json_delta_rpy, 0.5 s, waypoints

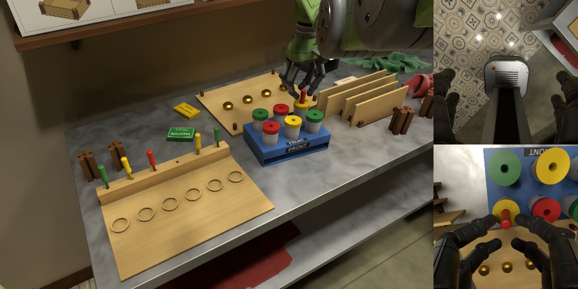R 278 -753 132, 0 0 -100, 74 67 0, 23, tips 18 -19 147, 18 20 147, -18 15 145, -18 -14 145. L 388 14 218, 0 0 -100, 0 -100 0, 126, tips 18 74 147, 18 -74 147, -18 -74 147, -18 74 147. Base. Camera 178 0 554, 34 -70 -63, -92 -39 -6

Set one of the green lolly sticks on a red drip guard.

{"right": {"position": {"x": 7.9, "y": 8.5, "z": 31.9}, "grip": 0.21, "thumb": {"thumb_x": 0.0, "thumb_y": -2.6, "thumb_z": 0.0}, "index": {"index_x": 0.0, "index_y": 1.4, "index_z": 0.0}, "middle": {"middle_x": 0.0, "middle_y": 6.0, "middle_z": 1.3}, "ring": {"ring_x": 0.0, "ring_y": -6.1, "ring_z": 1.0}}, "left": {"position": {"x": 0.6, "y": -0.9, "z": -0.2}, "rotation": {"roll": 0.0, "pitch": -0.1, "yaw": 0.0}}, "base": {"forward": 0.1, "left": 0.0, "turn_left": 0.0}}
